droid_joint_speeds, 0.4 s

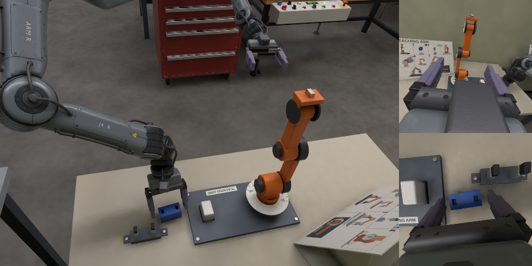R joints 46 40 -96 88 -36 -54 -29, 434 -264 763, 36 -24 -90, -54 -84 1, 94. L joints -5 62 -35 116 8 16 45, 467 181 1086, 68 -73 0, -73 -68 0, 94. Torso joints 543. Base. Camera 748 -575 1558, -40 57 -72, 79 61 5

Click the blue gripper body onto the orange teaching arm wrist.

[-0.01, -0.04, -0.01, -0.08, 0.05, 0.04, -0.03, 0.00, 0.00, 0.00, 0.00, 0.00, 0.00, 0.00, 0.00, 0.00, 0.000, 0.000, 0.000, 0.000]
